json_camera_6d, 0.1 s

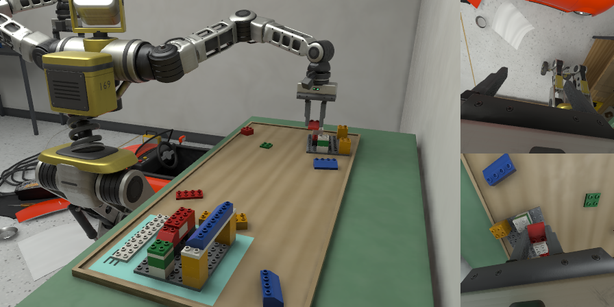R 254 -94 1191, 0 93 36, -95 -12 30, 30. L -633 -409 1564, 0 93 37, 92 14 -35, 110. Base. Camera 1272, 0 -93 -37
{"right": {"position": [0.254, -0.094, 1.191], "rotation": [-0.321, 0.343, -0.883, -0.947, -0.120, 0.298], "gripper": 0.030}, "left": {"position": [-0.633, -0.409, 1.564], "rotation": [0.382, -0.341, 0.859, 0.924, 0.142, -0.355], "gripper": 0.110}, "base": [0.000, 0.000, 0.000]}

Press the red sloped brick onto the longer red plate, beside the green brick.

{"right": {"position": [0.272, -0.086, 1.221], "rotation": [-0.212, 0.362, -0.908, -0.977, -0.082, 0.195], "gripper": 0.000}, "left": {"position": [-0.633, -0.409, 1.564], "rotation": [0.382, -0.342, 0.859, 0.924, 0.142, -0.355], "gripper": 0.110}, "base": [0.000, 0.000, 0.000]}
